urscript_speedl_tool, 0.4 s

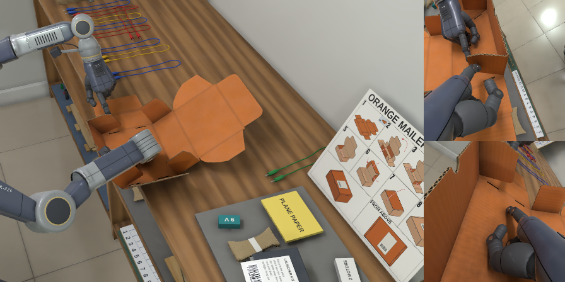R -165 1144 1191, -1 100 7, -16 -8 98, 0, tips 36 78 81, 26 143 97, 5 41 65, -9 37 58, -21 37 55. L -313 1065 1402, -14 97 18, -59 -23 77, 0, tips 42 -82 82, 25 -145 94, 6 -40 64, -10 -38 59, -22 -37 55. Base. Camera 1925, 3 65 76, 100 -4 0

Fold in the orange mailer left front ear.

speedl(in_tool([0.000, 0.000, 0.000, 0.00, 0.00, 0.00]), a=5) # right
rq_move(247) # right
set_thumb([0.000, 0.000, 0.000]) # right
set_index([0.000, 0.000, 0.000]) # right
set_middle([0.000, 0.000, 0.000]) # right
set_ring([0.000, 0.000, 0.000]) # right
set_little([0.000, 0.000, 0.000]) # right
speedl(in_tool([0.041, -0.094, 0.003, -0.07, -0.14, 0.54]), a=5) # left
rq_move(254) # left
set_thumb([0.000, 0.000, 0.000]) # left
set_index([0.014, 0.016, 0.022]) # left
set_middle([0.000, 0.000, 0.000]) # left
set_ring([0.000, 0.000, 0.000]) # left
set_little([0.000, 0.000, 0.000]) # left
set_base([0.000, 0.000, 0.000])
